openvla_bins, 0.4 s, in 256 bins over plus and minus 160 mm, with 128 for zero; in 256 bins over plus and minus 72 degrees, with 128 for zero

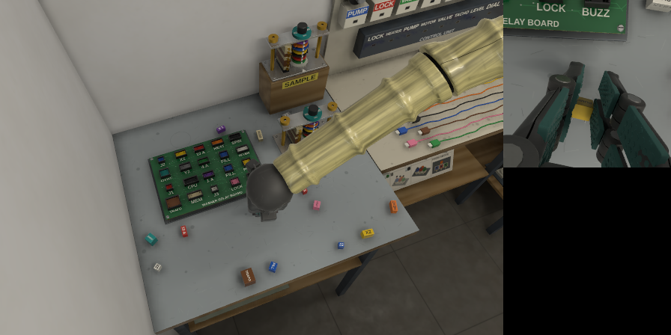R 28 91 893, -2 24 97, 99 -10 5, 18. Base. Camera 1679, -2 -54 -84

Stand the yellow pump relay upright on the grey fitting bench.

152 148 109 164 119 125 31 128 128 128
